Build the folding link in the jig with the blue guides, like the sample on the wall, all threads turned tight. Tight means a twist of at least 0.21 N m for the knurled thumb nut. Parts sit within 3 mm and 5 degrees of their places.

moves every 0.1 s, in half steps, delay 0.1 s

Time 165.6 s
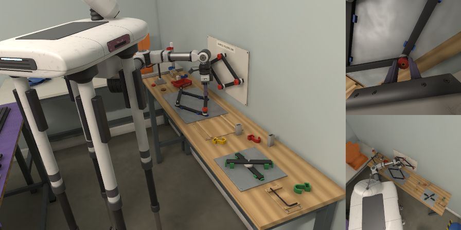C528 R533670632499600500510500599027e446612654

R503502499499496497510
R503502499499486497500
R503502499499448497500
R503500499498410499500e497506501
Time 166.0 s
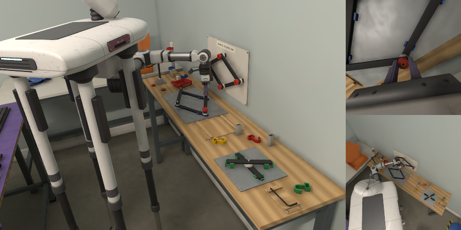C528 R533670632499600500494500600027e446611654

R503500499498392499500
R500500500498390499500
R500500500498390499500
R500500500497390501500e499506502
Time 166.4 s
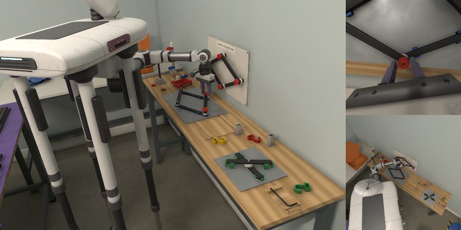C528 R534670632500600500424500565037e445612654

R500500500499388502500
R500500500499388502500
R500500500499390502500
R500500500497390501500e499504502
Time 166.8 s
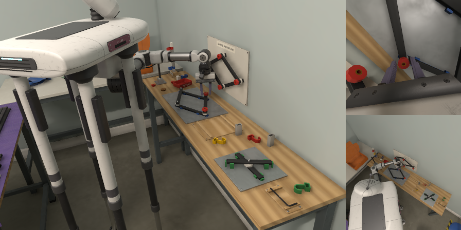C528 R534670632500600500401500490037e445612654

R500500500498390499500
R500500500500390500500
R500500500499390502500
R500500500497390501500e502504501
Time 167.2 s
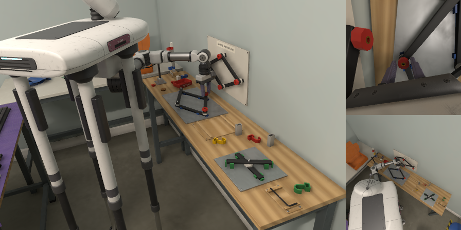C528 R534670632500600500439500421037e445612654

R500500500497390501500
R500500500499398502500
R500500500500434500500
hold
